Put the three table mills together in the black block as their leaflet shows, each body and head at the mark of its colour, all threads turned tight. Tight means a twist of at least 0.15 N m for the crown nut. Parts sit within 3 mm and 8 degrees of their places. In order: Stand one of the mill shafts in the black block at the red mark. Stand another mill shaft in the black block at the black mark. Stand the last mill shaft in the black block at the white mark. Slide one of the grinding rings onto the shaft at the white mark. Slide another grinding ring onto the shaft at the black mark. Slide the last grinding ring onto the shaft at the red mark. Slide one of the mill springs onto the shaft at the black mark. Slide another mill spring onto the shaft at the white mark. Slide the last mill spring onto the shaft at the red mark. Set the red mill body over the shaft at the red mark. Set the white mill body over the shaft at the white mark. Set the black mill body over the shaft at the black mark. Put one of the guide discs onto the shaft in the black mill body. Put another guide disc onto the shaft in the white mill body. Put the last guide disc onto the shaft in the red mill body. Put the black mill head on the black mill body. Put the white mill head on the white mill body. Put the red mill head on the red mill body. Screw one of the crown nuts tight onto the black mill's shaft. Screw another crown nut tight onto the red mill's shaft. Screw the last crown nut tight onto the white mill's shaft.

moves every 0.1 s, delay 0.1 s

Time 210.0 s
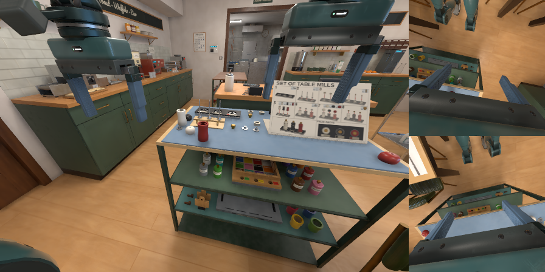C531 R545513312499600500402499522110e585474249 L456524313499600500402500522110e398485268

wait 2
L498499501500499500500
L496498502501497499500
L493497503501494498500
L490496505501492497500e494502492
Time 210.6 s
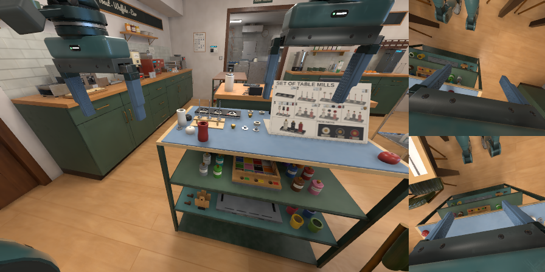C531 R545513311499600500402499522110e585474249 L454523314500600501402500519110e397485268

L486495506501490496500e493502490
L484494507502488496500e491503488
L481494508502486495500e490505488
L477493508502484494500e489507486
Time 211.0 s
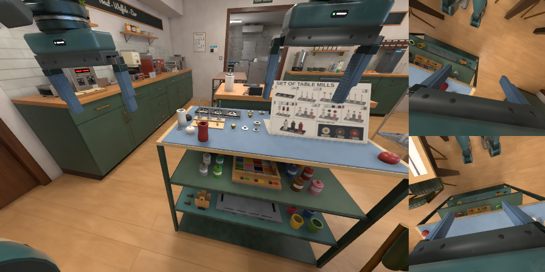C531 R545513311499600500402499522110e585474249 L448521317506600503400506503110e394486264

L473493508502482493500e487509485
L471493509502480492500e486510484
L468494509502479491500e485512484
L466495508501478489500e485514483
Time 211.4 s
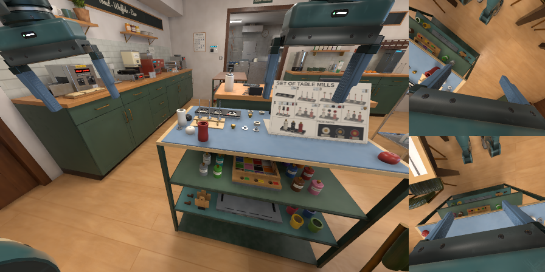C531 R545513311499600500402499522110e585474249 L437518320516598509405518476110e389490258

L463498508500477488500e485516483
L461500508499476487500e484519484
L460503507499476487500e484521486
L460506507498476486500e485523487
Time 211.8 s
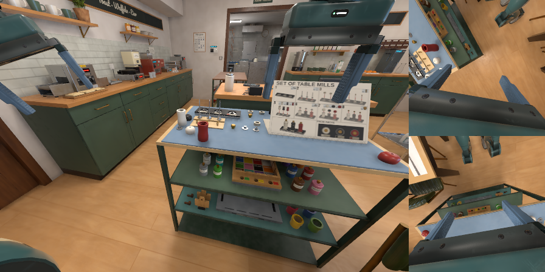C531 R545513311499600500402499522110e585474249 L421517324530594517423534446110e382497251

L460510507497475485500e485526489
L461514508495476483500e486527491
L463518509494477483500
L466523510493477483500
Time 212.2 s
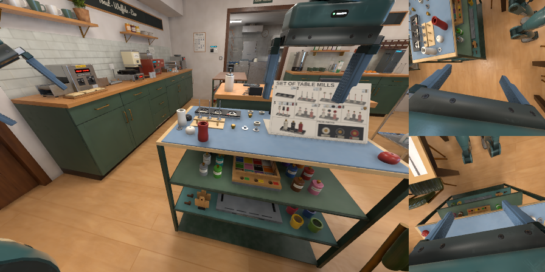C531 R545513311499600500402499522110e585474249 L404522327544586525457545421110e375508247

L470526511492478483500e490530500
L474529512490480483500e491531505
L479531515489481483500e493530508
L484533517488482484500e495528510
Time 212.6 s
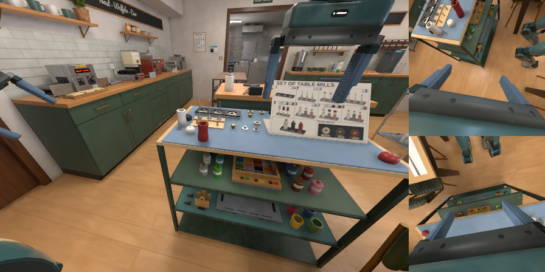C531 R545513311499600500402499522110e585474249 L392534332556577530495539408110e371521247

L489533518487484485500e497526513
L494533520487485486500e498524516
L499532522486486487500e500520518
L503530523486488489500e501517522
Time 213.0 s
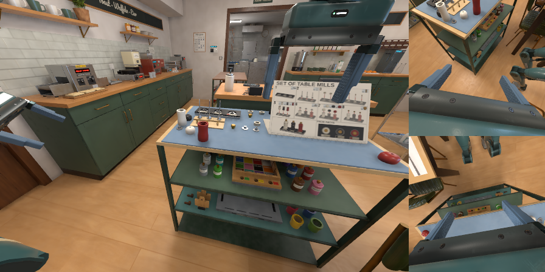C531 R545513311499600500402499522110e585474249 L388548340565569531525519405110e369532252

L506528524485489491500e503514524
L508524525486489493500
L509521524486489494500
L509517523486489496500e507505524
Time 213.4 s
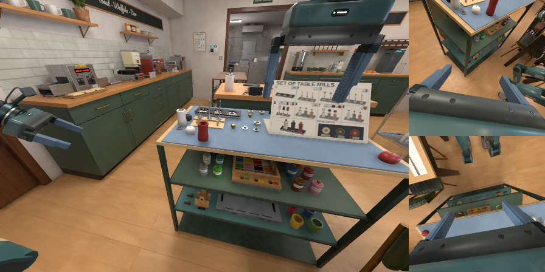C531 R545513311499600500402499522110e585474249 L391559350569567528542495409110e371538262

Re501498500 L506515522487489499500e507497521
L498513520489488503500e508493518
Re500502500 L489511520489485506500e507490517
L484509519489485508500e508489516
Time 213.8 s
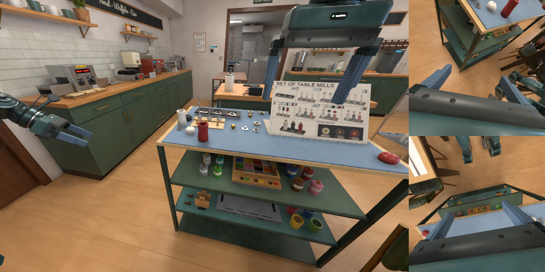C531 R545514312499600500402499522110e585474249 L392566359565571527556479420110e374539271

L481506514491486508500e507488511
L479503512493486509500e505489508
L477499510495485509500e503489507
L475498508495486509500e504488505
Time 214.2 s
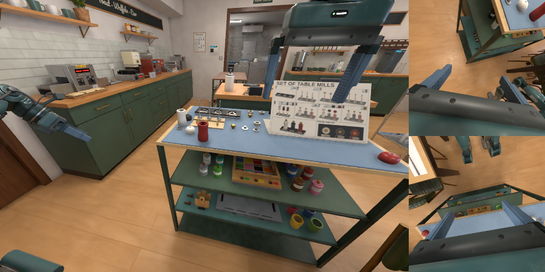C531 R545513311499600500402499522110e585474249 L383567365549582530574479436110e376534276

L474495506496486509500e503487505
L474493504497486508500e502487504
L474491502497487508500e503488501
L473490501498488508500e503489501
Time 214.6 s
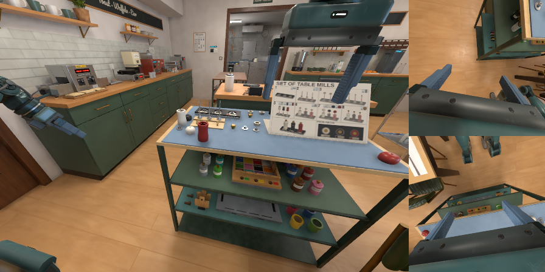C531 R545513311499600500402499522110e585474249 L372565367532589533588485454110e378529278

L475490500499488507500e502488499
L476490499499489506500
L479489498499490505500
L481490497499492505500
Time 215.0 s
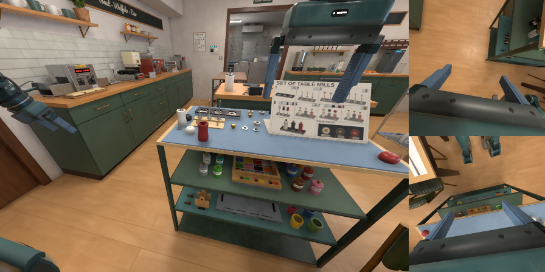C531 R545513311499600500402499522110e585474249 L361560367518592536595493470110e379523278

L484492497500493504500e500493498
L487493498500494503500e501493498
L490494498500495503500e500495500
L493496499500497502500e501497499
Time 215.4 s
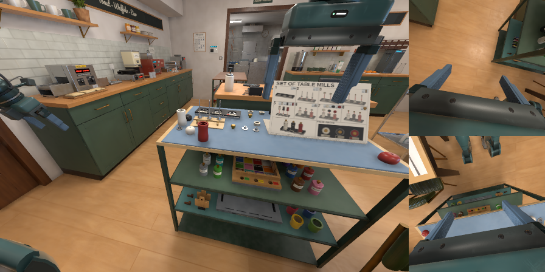C531 R545513311499600500402499522110e585474249 L355557366509593537598499480110e379521278

L496498499
hold
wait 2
R500499500 L500499500
R500495500e500494500 L500495500e500494500
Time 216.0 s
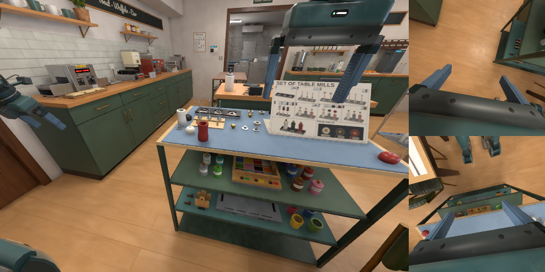C531 R545513311499600500402499522110e585474249 L354556365507593537598500481110e379520278

R500487500e500487500 L500487500e500487500
R500480500e500481500 L500479500e500480501
R500475500e499479500 L500475500e501477502
R500475500e499478500 L500475500e501477501
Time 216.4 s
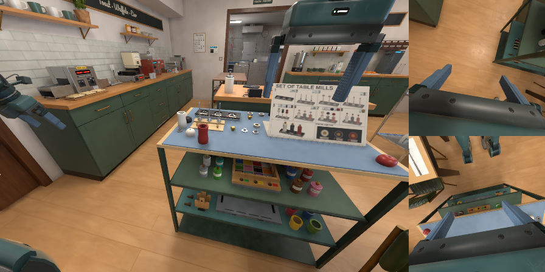C531 R545513312499600500402499522110e585474249 L353555365507593537598500481110e380520278

R500477500e499478500 L500477500e501478501
R500479500e500479500 L500479500e500479500
R500479500e500479500 L501480500e500479500
R500480500e501479500 L500480500e500480500
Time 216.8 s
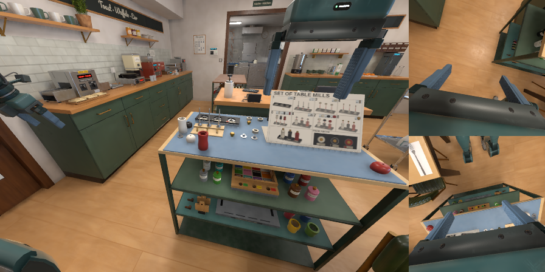C531 R545511311499600500402499522110e584474249 L353554365507593537598500481110e380519278

R500479500e500479500 L500479500e500479500
R500480500e500479500 L500480500e500479500
R500484500e501480500 L500484500e499481499
R500492500e502486500 L500492500e498488499
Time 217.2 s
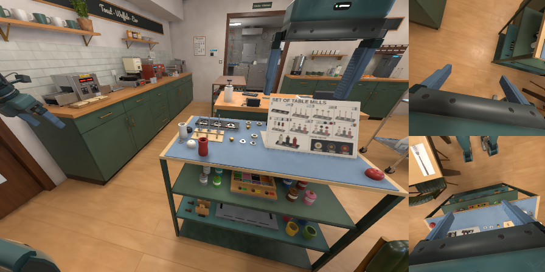C531 R545511311499600500402499522110e584474249 L354554365507593537598500481110e380519278

L500498500
hold
hold
hold
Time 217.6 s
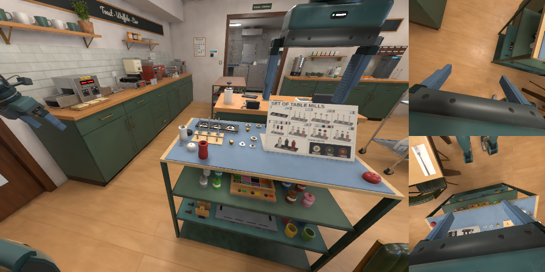C531 R545513311499600500402499522110e585474249 L354556365507593537598500481110e379520277

R500499500500519500500e502501502
R500499500500539500500e504503503
R500500500500547500500e502502502
R500500500500547500500e500500500
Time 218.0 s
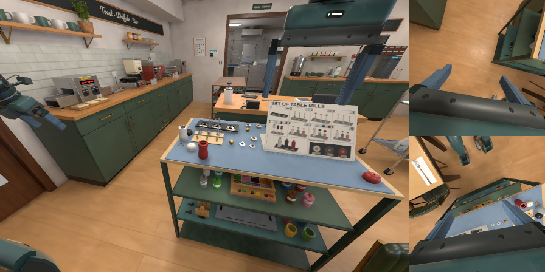C531 R545513311499600500412499548110e586475250 L354556365507593537598500481110e379520278

R500500500500547500500e500500500
R500500500500548500500e500500500
R500500500500548500500e500500500
R501500500500545500495e501500499
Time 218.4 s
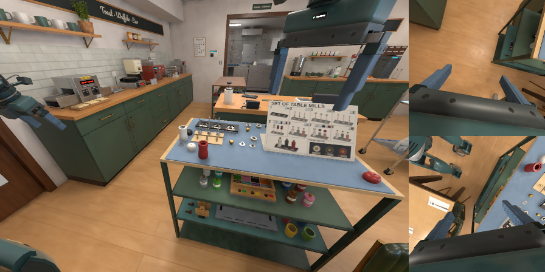C531 R545513311499600500463500593110e586475250 L354556365507593537598500481110e379520278

R508503499500530501500
R517507499500516502484
R529513498501512503500e530513494
R538518497501514504484e540519491
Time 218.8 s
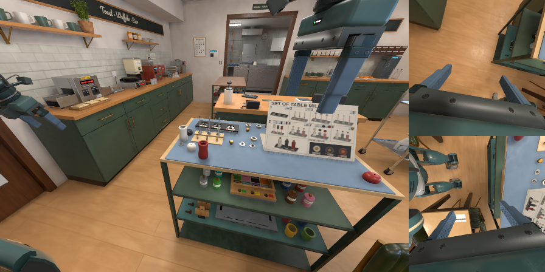C531 R548515311498600500509500600096e589475248 L354556365507593537598500481110e380520277

R544521497501516505500e544523489
R545521497501517505484e540523485
R545521497502516505500e537526484
R545520497502516504484e535528484
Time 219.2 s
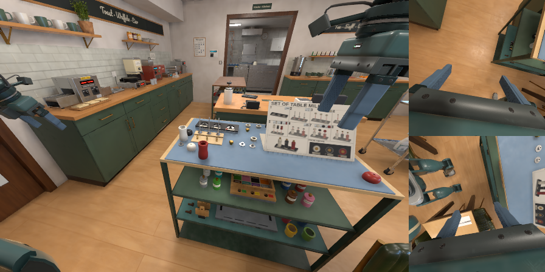C531 R566523310491600503532500595072e606485244 L354556365507593537598500481110e379520277

R544520497502516504500e531527483
R542519498502516504491e528529484
R533515498502512503500e521525488
R523510499501508502500
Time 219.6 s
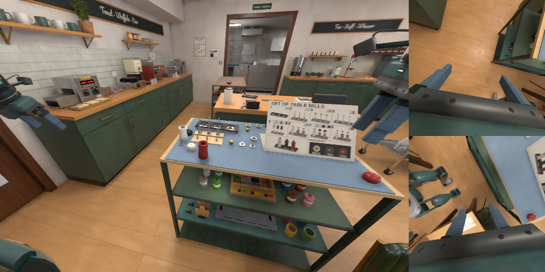C531 R585532309486599509553500585051e620497237 L354556365507593537598500481110e379520278

R511505499
R503502500500502500500
hold
hold
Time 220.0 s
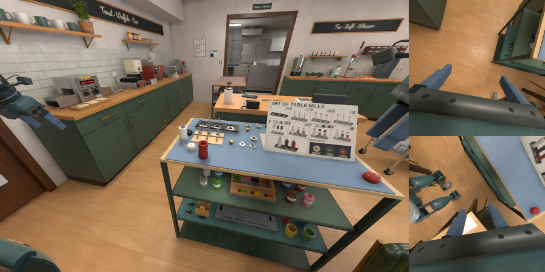C531 R591534309485598511560500580051e623501234 L354556365507593537598500481110e379520278

R500499500
hold
R500499500
R500499500
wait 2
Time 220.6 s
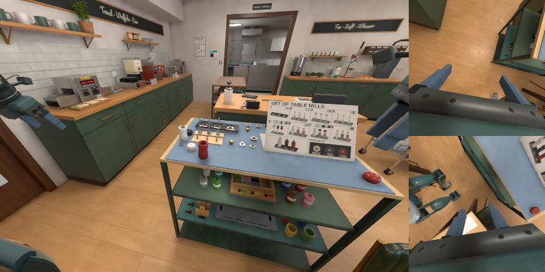C531 R591534309485598511560500580051e623501234 L354556365507593537598500481110e379520278

hold
B502501502
B509504508
B520508517
B531513526
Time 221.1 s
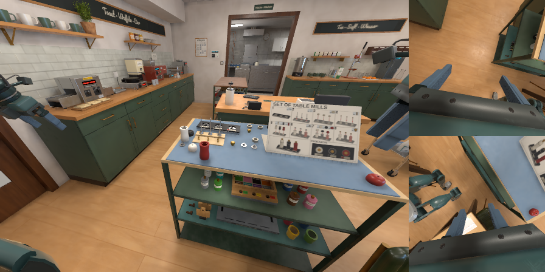C530 R591534309485598512560500580051e623501233 L354555365507593537598500481110e380520278

B540517533
B548521540
B554524546
B558526550
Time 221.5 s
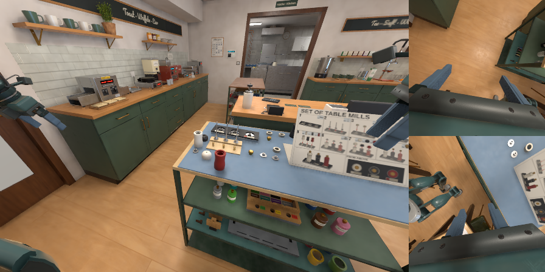C531 R591534309485598511560500580051e624501229 L354555365507593537598500481110e381520277

B560527552
B562528553
B561528553
B558526550
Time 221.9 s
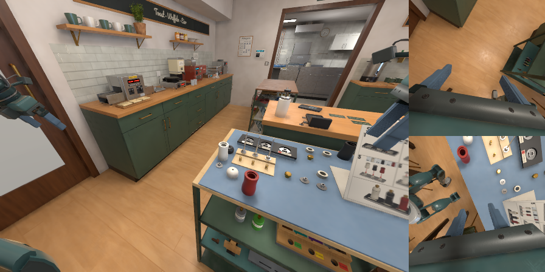C531 R591534309485598511560500580051e624501228 L354556365507593537598500481110e381520276

B554524546
B548521541
B540518535
B531513527
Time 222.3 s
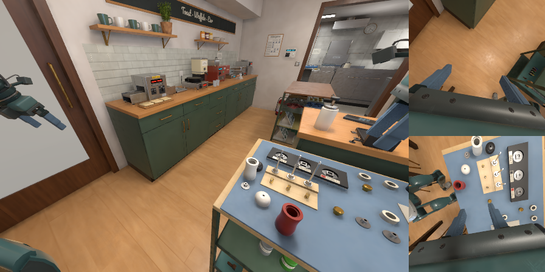C531 R591534309485598511560500580051e624501230 L354556365507593537598500481110e381520276

B521509518
B511504509
hold
hold
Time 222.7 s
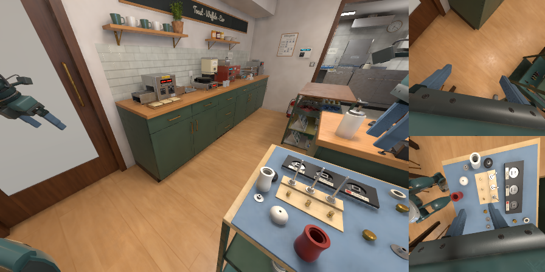C531 R591534309485598511560500580051e623501234 L354556365507593537598500481110e380520277

hold
hold
R500501501500501500497
R504508502500504500500
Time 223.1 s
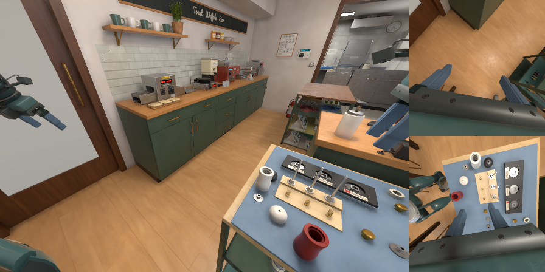C531 R591534309485598511560500580050e623501234 L354556365507593537598500481110e380520277

R510518505500507500494
R516530508500513501500
R521538511501517501494e511521499
R523543512501519500500e511523499
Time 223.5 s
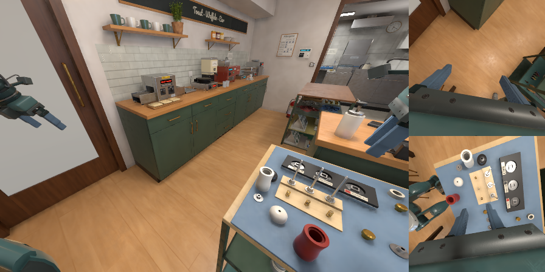C531 R596543311486598513571501570037e625504234 L354556365507593537598500481110e380520277

R523544512501519500493e510522500
R523543512501519500500e508520501
R522541511501519500500e507521503
R518533509501515500497e505517503
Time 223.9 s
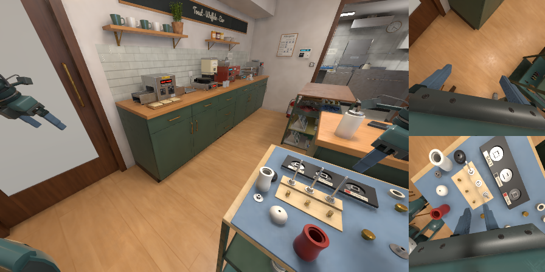C531 R606562317490598518588500548028e629513234 L354556365507593537598500481110e379520278

R512523507501510500500
R506512503501506500500
R502504501
R501500500500500500500
